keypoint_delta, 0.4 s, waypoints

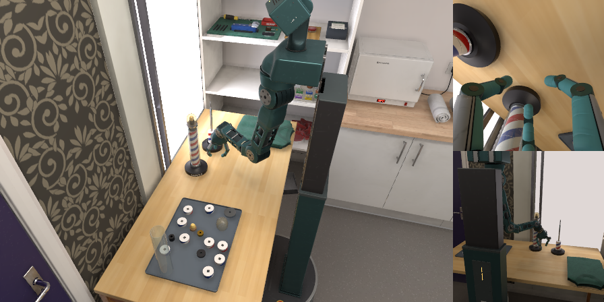R -70 1183 1416, -18 98 6, 12 9 -99, 64, tips 0 -40 152, 35 20 153, -35 20 152. Base. Camera 1271, -1 64 77, 100 1 0

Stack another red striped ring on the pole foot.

R436506359522509491536499484t500500500i500500500m500500500 B500500500
